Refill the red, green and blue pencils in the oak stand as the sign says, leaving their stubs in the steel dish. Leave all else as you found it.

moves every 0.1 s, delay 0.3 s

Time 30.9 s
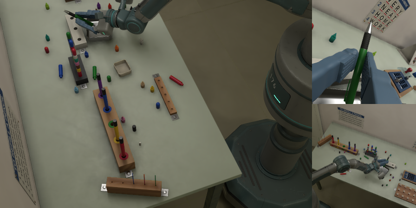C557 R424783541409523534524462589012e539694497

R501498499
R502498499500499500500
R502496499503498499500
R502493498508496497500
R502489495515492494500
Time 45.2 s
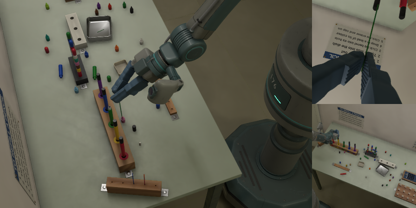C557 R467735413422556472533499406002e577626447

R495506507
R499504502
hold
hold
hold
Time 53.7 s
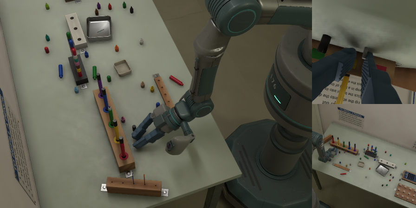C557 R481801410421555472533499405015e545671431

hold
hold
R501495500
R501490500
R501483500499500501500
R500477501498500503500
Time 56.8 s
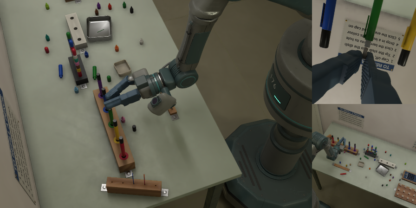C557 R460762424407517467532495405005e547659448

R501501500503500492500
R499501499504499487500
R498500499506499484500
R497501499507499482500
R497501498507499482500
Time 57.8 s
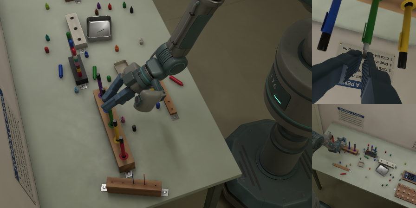C557 R458764423421554470532495405005e555647449

hold
R501501500
R501503500
R501503500
R502503500
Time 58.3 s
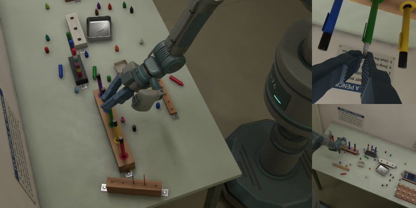C557 R458764423422556471532495405005e556645449

R502504500
hold
R501501500
R501499500
R501498500
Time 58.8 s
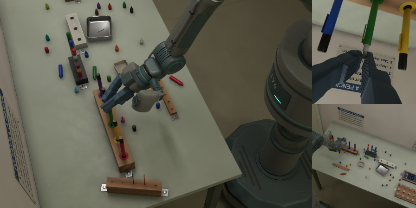C557 R458765423422555471532495405005e555646449

hold
hold
R502498500500500500510
hold
hold
hold
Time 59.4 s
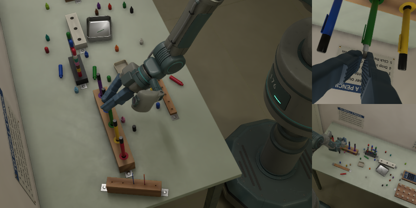C557 R458765423422556471532495405005e555646449

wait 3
R502499499
R505498499
R510496500
R515495503
R520494507
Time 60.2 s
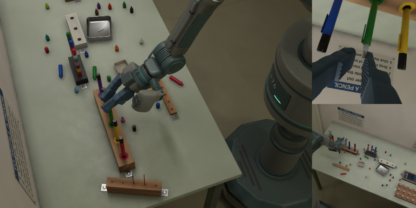C557 R458765423422556471532495405016e555646449

R522498508500500501506
R523504506
R521516502501500500500
R520529497502500500500
R518541494503500501500
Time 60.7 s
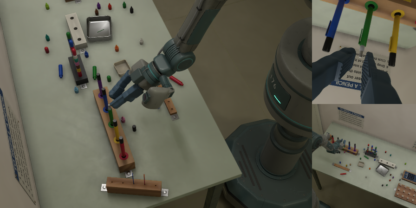C557 R466764425422555471532495405016e558642450

R515546493
R511544495502500500500
R506536497501500500500
R503526499
R502517501
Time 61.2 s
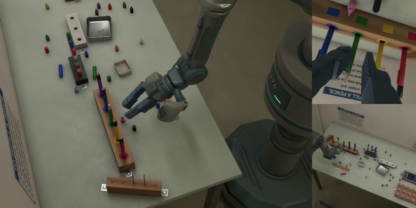C557 R475780423421555473532499405022e551652446

R502508501
R501502500
hold
hold
hold
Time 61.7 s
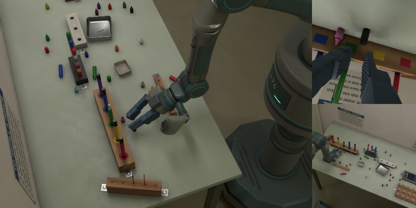C557 R477793423421556473532500405022e545663443

R501503501
R501508501
R501512500
R501512500
R501509501
R500506502
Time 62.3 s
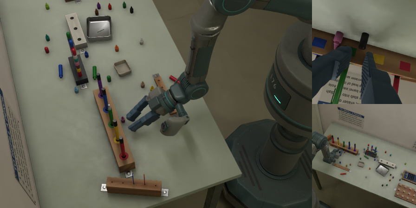C557 R477796423421556473532500405022e544665443

R500503502
R500500502
hold
R501499501
R501499500500500500478
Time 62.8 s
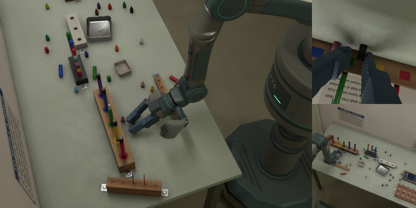C557 R477800423421556473532500405022e542670443

hold
hold
hold
hold
hold
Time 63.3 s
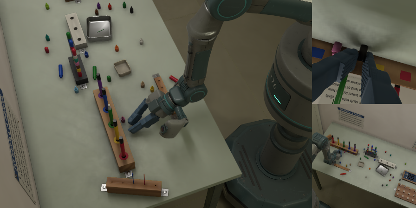C557 R477800424421556473532500405012e542670443

R501495501
R501490501
R501484500500500501500
R500478500
R500469500500500502500
R499460500499500502500
R496454499499500502500
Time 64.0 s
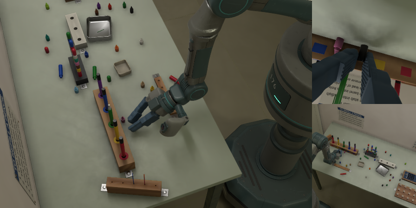C557 R477797424421555473532500405012e543667444

R494450499499500503500
R490450499499500503500
R487452500499500503500
R481459500499500502500
R478468499499500502500
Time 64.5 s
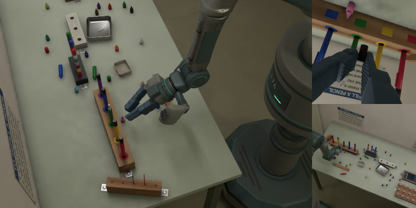C557 R475777423419552473532500405012e552651446

R476480499
R477489499500500502500
R483496500
R490499500
R496498500
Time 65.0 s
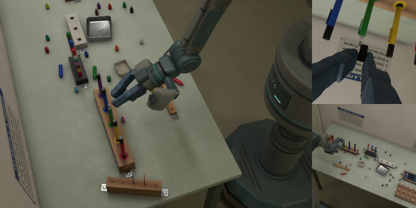C557 R465758423418549472532500405012e560641448

hold
hold
hold
R501503500
R502507500
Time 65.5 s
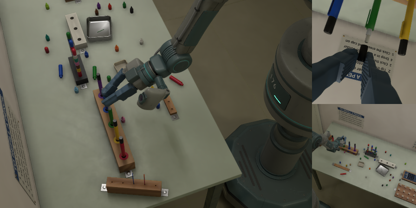C557 R459758423417548472532500405012e558643449

R503507500
R504505500500500501500
R504504501499500502500
R503504501499500502500
R502503501499500503500
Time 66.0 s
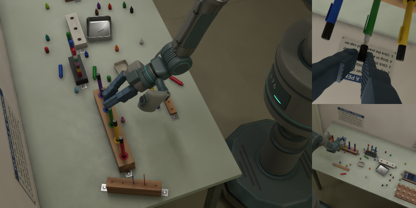C557 R460761423417548472532500405012e557644448

R502501501499500504500
R502501501499500504500
R501500500499500503500
R500502500500500498500
R498502499502500493500
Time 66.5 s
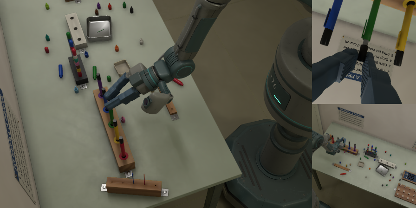C557 R461762423415543471532500405012e555647448

R497502499504500490500
R498502498505500488500
R499501499503500492500
hold
hold
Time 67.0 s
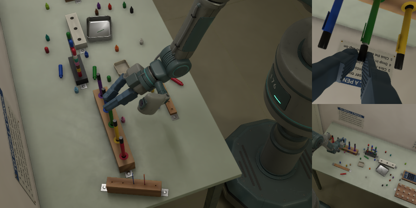C557 R459764423419551473532500405012e555647448

hold
R501501500
R501504500
R501505500
R502506500
hold
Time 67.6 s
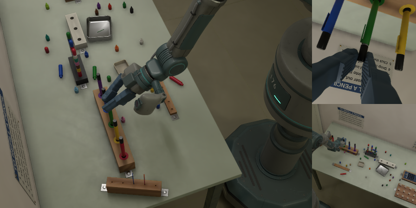C557 R459765423421556473532500405012e556645448

hold
R501503500
R501500501
R501499501
hold
R502499500
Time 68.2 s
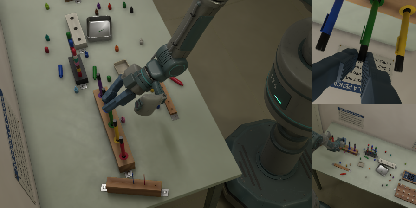C557 R459765423421555473532500405012e556646448

hold
hold
hold
R501499500500500500510
hold
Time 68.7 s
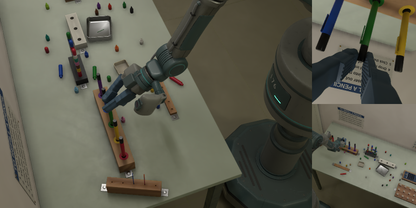C557 R459765423421556473532500405012e556646448

hold
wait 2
R502498499
R505498499
R509497500
R515495503
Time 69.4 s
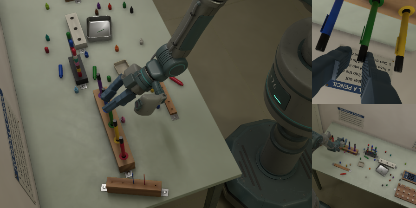C557 R459766423421556473532500405022e556646448

R520494506
R523494504
R523496498
R523498487
R524499474
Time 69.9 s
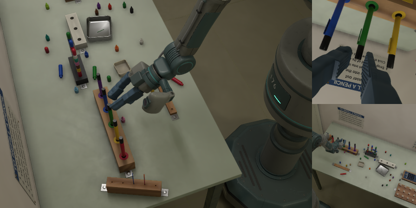C557 R466764424421556473532500405022e558643448

R525499463
R524498457
R517498458
R509500463
R499501471
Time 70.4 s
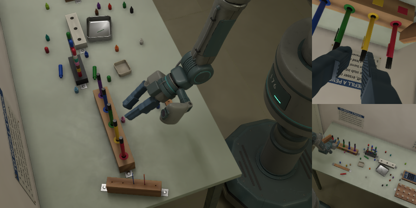C557 R478763412421556474532500405022e563639441

R490500478499500500500
R484500485
R481500491
R482501494
R486501497
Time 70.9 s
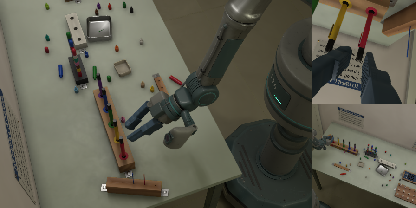C557 R478764396421556474531500405022e566641430

R491502499
R495500501
R497499502
hold
hold
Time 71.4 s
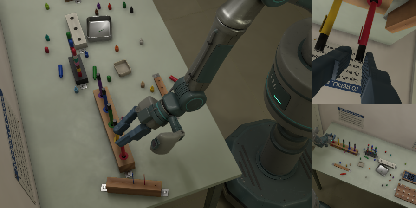C557 R470766393421556474532500405022e563645429

R501499501500500500478
hold
hold
R501498501
hold
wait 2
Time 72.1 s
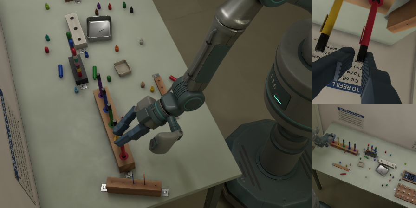C557 R469766393421556474532500405012e562645429

hold
hold
hold
R501498502
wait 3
R500498503
R499498505
R499497505
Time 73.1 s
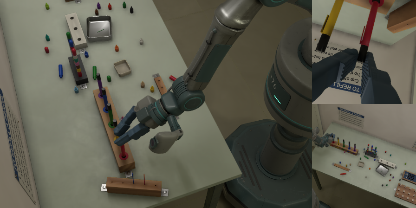C557 R469766394421556474532500405012e562645429

R500497504
R500495503
R501493502
R502492500
R502491497
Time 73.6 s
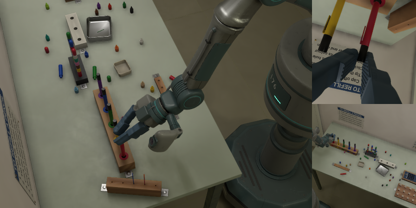C557 R469765394422556473532499405012e562645430

R502489497
R502487499
R501487501
R501488501
R501493501
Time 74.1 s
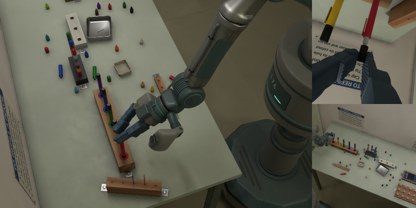C557 R469761394421556474532500405012e564643430

hold
hold
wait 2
R506499502
R514499503
R524500504
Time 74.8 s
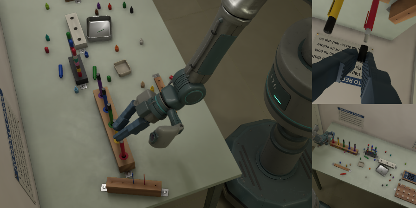C557 R469758394421556474532500405012e566640431

R531503504
R530508503500499500500
R524514501
R517527501
R512541501
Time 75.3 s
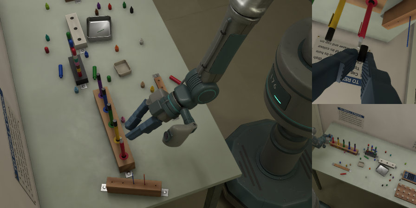C557 R480759395421556473532500405012e569638431

R508550500
R506553500
R505551501
R503546501
R502535501
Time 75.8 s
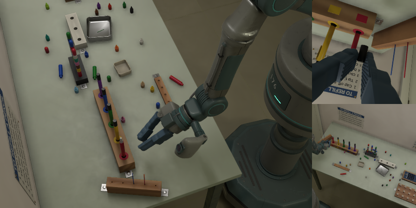C557 R486778395422556473532500405012e562648425

R502526501
R501516501
R500509501
R500504501
R501502501
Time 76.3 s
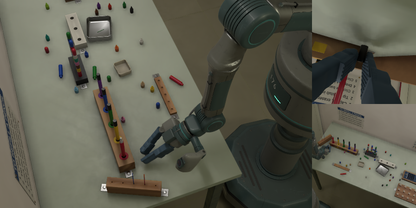C557 R487798395421556473533500405012e552667419

hold
hold
R501500501500500500510
hold
hold
hold
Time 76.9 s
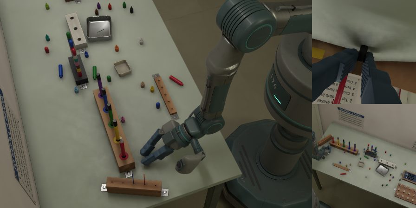C557 R487800395421556473533500405012e551670418

R501498501
R502497499
R502495498
R501491498
R501486500
R501481501
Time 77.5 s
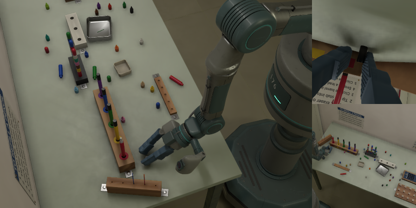C557 R487801394421556473533500405022e551670418

R499476501500500500493
R497471502
R494465503
R490458504
R487455505
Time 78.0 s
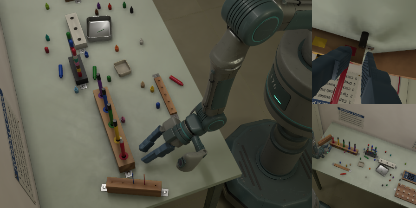C557 R488793394421556473533500405022e554664419

R487456505
R488462505
R490469504
R493478503
R496485502
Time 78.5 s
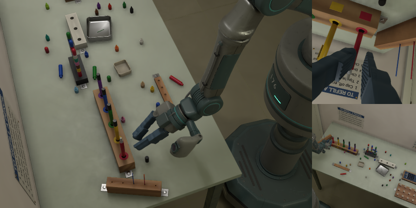C557 R482773396422556473533500405015e562647426

R498491502
R499496501
hold
hold
hold
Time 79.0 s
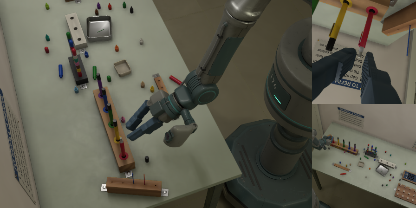C557 R478763397422556473533500405015e566640431

R496499499
R490500497
R484502495
R482503494
R483502495
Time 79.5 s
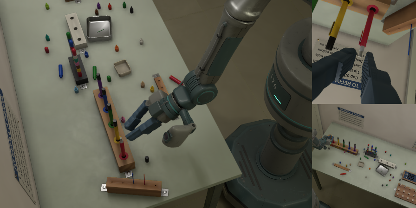C557 R477763396421556473532500405015e566640431

R488502498
R493501500
R497500501
R499499501
hold
